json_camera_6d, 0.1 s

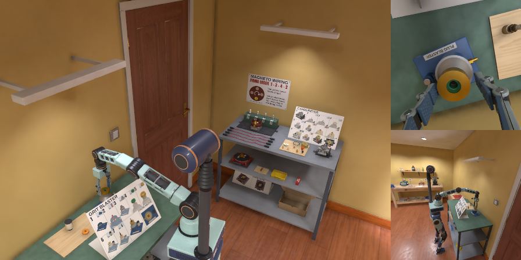R -591 384 2056, -4 87 49, -53 40 -74, 72. Base. Camera 2307, 1 -88 -48
{"arm": {"position": [-0.591, 0.384, 2.056], "rotation": [0.845, 0.290, -0.450, -0.534, 0.402, -0.744], "gripper": 0.072}, "base": [0.000, 0.000, 0.000]}

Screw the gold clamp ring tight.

{"arm": {"position": [-0.590, 0.384, 2.057], "rotation": [0.955, 0.174, -0.239, -0.294, 0.465, -0.835], "gripper": 0.072}, "base": [0.000, 0.000, 0.000]}
